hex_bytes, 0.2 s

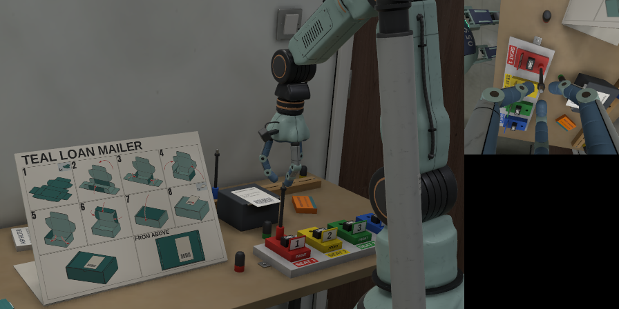R 143 513 1484, -1 100 0, -37 0 93, 26, tips 0 -21 147, 18 10 147, -18 10 147. Base. Camera 702, 2 30 95, 100 -5 0

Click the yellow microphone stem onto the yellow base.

82E8876DF81380978ED21800800800800800800800800800800800800
